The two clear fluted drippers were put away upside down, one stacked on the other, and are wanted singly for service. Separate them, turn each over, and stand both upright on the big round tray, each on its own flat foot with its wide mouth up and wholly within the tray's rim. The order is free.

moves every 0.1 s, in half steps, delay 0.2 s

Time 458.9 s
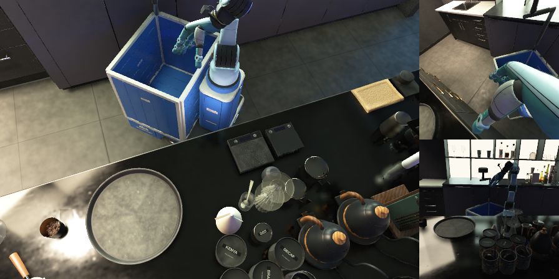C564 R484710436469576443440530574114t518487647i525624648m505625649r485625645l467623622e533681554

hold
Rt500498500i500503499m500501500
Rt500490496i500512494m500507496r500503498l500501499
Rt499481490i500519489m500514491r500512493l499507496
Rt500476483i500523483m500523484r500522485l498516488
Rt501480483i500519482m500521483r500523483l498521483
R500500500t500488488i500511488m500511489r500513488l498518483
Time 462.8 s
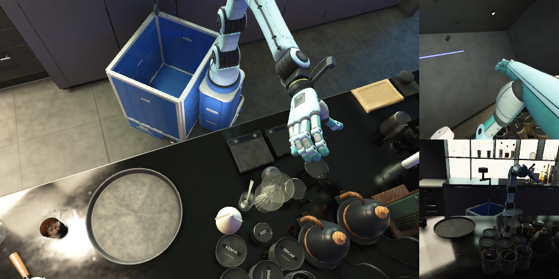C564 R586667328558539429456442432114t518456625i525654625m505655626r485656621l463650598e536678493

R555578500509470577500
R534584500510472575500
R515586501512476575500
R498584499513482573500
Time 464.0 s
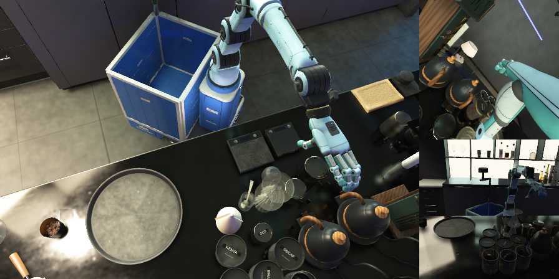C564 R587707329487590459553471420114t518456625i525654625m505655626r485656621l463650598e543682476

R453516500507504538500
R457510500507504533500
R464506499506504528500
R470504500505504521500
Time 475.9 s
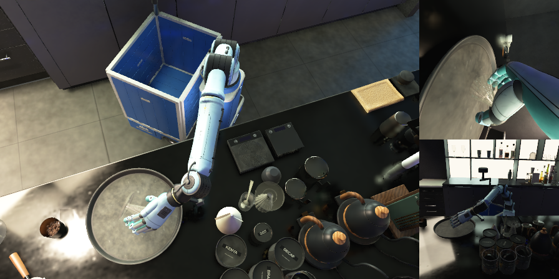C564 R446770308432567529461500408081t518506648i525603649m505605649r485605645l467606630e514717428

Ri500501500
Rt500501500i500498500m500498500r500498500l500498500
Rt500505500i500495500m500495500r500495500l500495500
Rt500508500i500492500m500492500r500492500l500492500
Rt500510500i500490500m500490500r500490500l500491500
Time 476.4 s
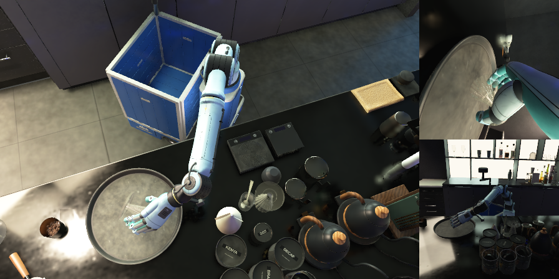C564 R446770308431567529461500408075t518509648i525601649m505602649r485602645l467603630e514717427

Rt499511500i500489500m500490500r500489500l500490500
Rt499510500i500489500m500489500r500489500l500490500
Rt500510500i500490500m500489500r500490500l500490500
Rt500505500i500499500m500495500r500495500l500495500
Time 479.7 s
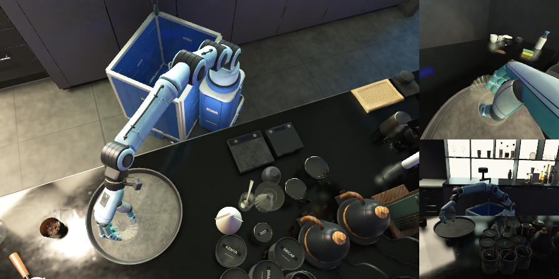C564 R436757291536585462433495426042t518525648i525584649m504584649r485578645l467580630e483722433

R492524498480506465500t500518497
R496530500482506470500
R497532501486504479500
R496530503493502487500
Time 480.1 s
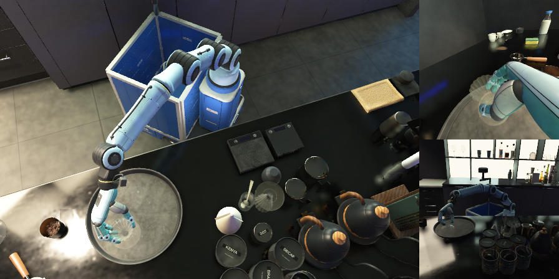C564 R434759289552570451430502429042t517524648i525584649m504584649r485578645l467580630e480723435

R496518503
hold
hold
hold
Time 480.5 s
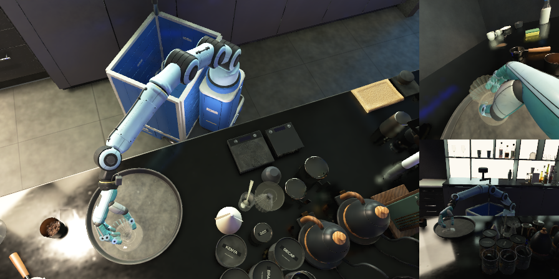C564 R434764289557563447429504429042t517524648i525584649m504584649r485578645l467580630e479723436

R502500501t500510498i500494499m500497499
Rt499500500i500499500m500500501
Rt500499500i500501500m500501500r500501500l500501500
R500500500
Rt501500500i500501500m500501500r500502500l500502500
Rt500499500i500501500m500501500r500502500l500502500
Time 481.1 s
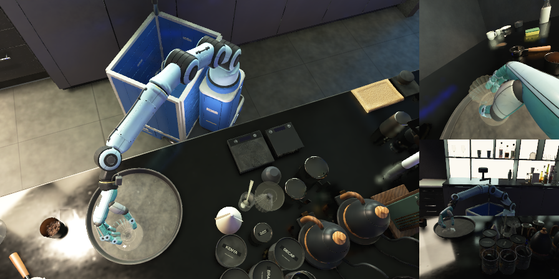C564 R434764290557563447429504429046t517522648i525586649m504586649r485578645l467581630e479723436

Rt500496500i500505500m500505500r500505500l500506500
Rt500492500i500509500m500508500r500512500l500512500
Rt501495500m500507500r500513500l500514500
Ri500504500r500510500
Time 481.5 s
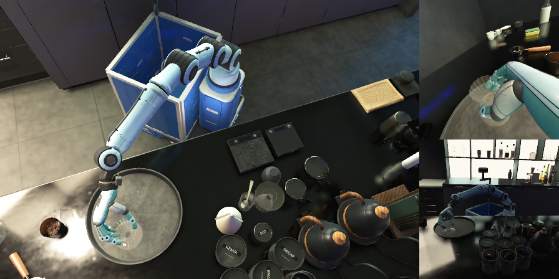C564 R434764289557563447429504429052t517519648i525590649m504589649r485583645l467586630e479723436

Rm501502500r500505500
Rt500501500
R491488509t500499500i500502500m500503500r500503500l500503500
R472468526t500495500i500505500m500506500r500506500l501504500
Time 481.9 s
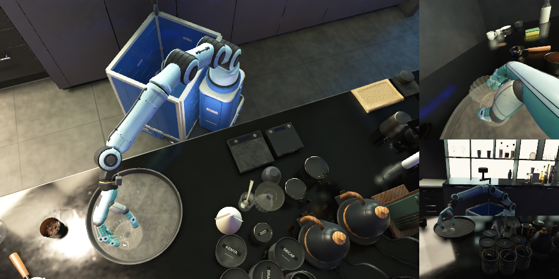C564 R434764289557563447429504429062t518515648i525595649m505595649r485595645l467598630e479723436

R456442545t500491500i500508500m500508500r500509500l501507500
R448420559500496504500t500490500i500510500m500510500r500510500l501506499
R467404557501490512500t500489500i500511500m500510500r500510500l500506498
R501392548501484523500t500489500i500511500m500511500r500510500l499509496
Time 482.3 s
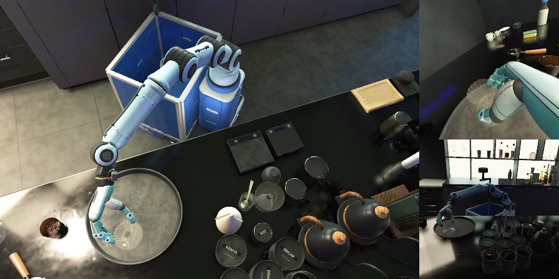C564 R429758294557563447429504429076t518509648i525602649m505602649r485603645l468605630e476720440

R544388532503478533500t500489500i500510500m500510500r500510500l499509497
R572392522503474538500t500490500i500506501m500510500r500510500l499513495
R593406518504474539500t500490498i500507499m500510499r500510499l499513494
R609422517504474539500t500490497i500510497m500511498r500511497l499512493
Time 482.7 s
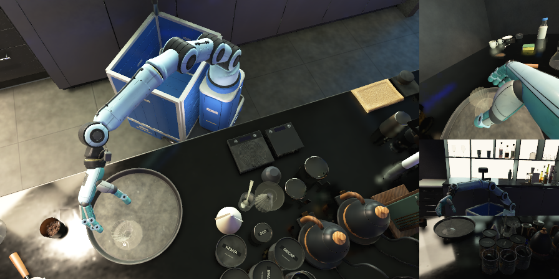C564 R430739303552572453437495423105t518494648i525617649m505616649r485617645l468612628e480713444

R619436518504474539500t500490495i500509495m500510496r500510496l500507496
R627452518503472538500i500508496l500504497
R630466519503472538500t500497498i500506496l500504497
R632476520503472538500i500504498l499504497
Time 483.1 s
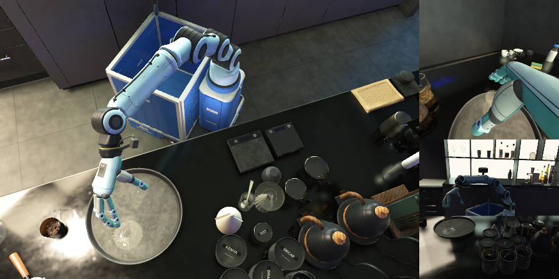C564 R449726306540584462453484413114t518482644i525626647m505630646r485631642l468623622e492703449

R635482522504474539500
R635488522504474539500
R635488522503474538500
R634490521503474538500
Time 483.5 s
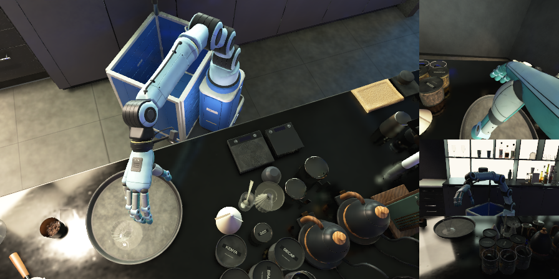C564 R472723310525592469473476407114t518481643i525631644m505631645r485632641l468623622e505694457

R635490522503472538500
R635490522504472539500
R635488522504474539500
R635490522503474538500
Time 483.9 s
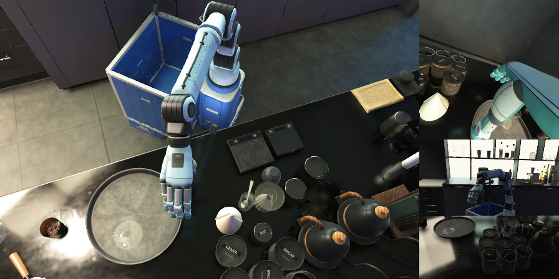C564 R495721314507596473495474404114t518481643i525631644m505631645r485632641l468623622e517689464

R637490523504474536500
R636492525504474536500
R637492523504474536500
R634494524503472538500
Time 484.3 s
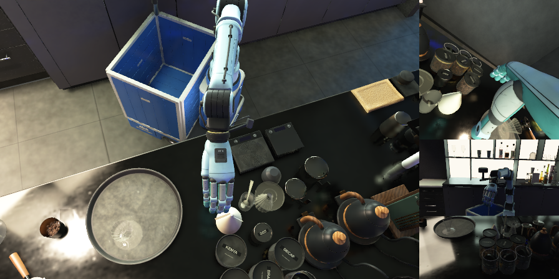C564 R519719318488596475516477404114t518481643i525631644m505631645r485632641l468623622e527685469

R634502524503472538500
R633516523503474538500
R626540522504474536500
R614566520505474537500
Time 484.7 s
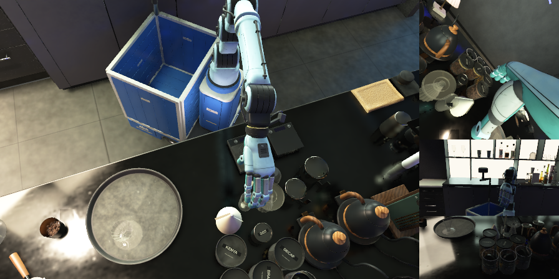C564 R542719322470591473536485408114t518481643i525631644m505631645r485632641l468623622e535684472

R597580518504476534500
R578584515502480526500
R557576512502486517500
R538560509
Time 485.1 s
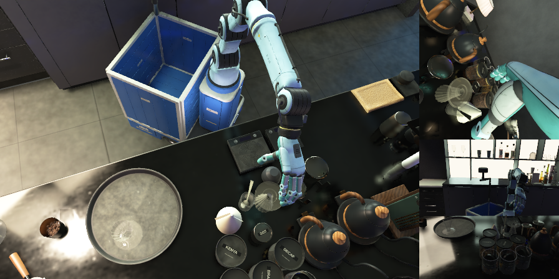C564 R561730325454583469552497414114t518481643i525631644m505631645r485632641l468623622e542685473

R524540506501498503500
R512522502
hold
hold
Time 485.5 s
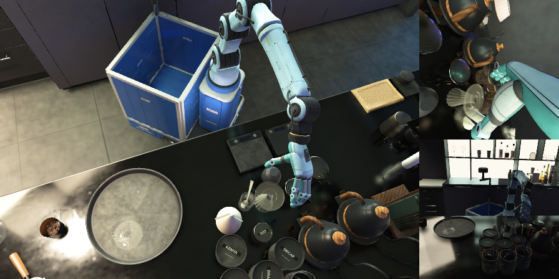C564 R567740327451581468555500417114t518481643i525631644m505631645r485632641l468623622e544686473

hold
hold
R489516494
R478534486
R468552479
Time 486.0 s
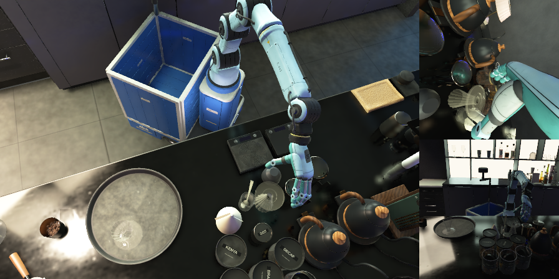C564 R568740327451581468555500417114t518481643i525631644m505631645r485632641l468623622e544686472

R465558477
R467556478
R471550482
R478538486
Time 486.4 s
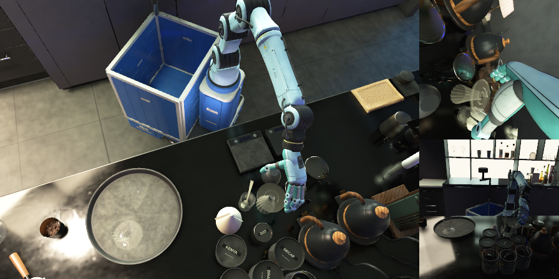C564 R562749323451581468555500417114t518481643i525631644m505631645r485632641l468623622e543688469

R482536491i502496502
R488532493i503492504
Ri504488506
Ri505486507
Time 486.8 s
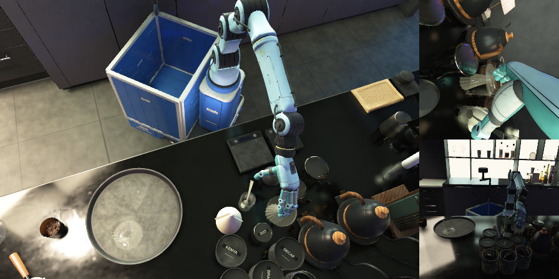C564 R559753321453581465556497417114t518481643i520640640m504632645r485632641l468624622e541688468

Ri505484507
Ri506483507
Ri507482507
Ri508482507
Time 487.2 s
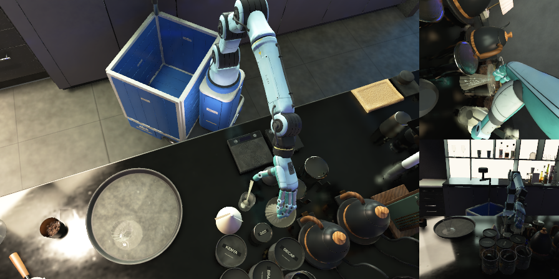C564 R559753320454581464556495417114t518480643i519638641m504632645r485632641l468624622e541688469

R495520502i509481507
R496514503i509480507
R498506504i509479507
R501500503i509480506
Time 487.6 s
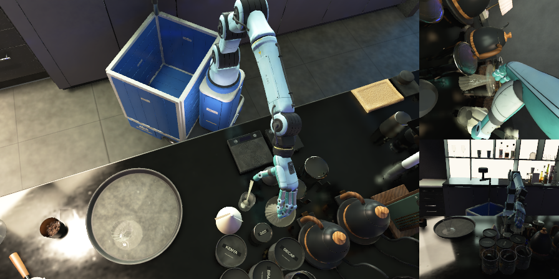C564 R559753320454581463556495417114t518481643i522636642m505632645r485632641l468624622e541688469

R501492503i507481505
R504482505
R510474503506506506500i503490503
R520468497504514505500i503497501
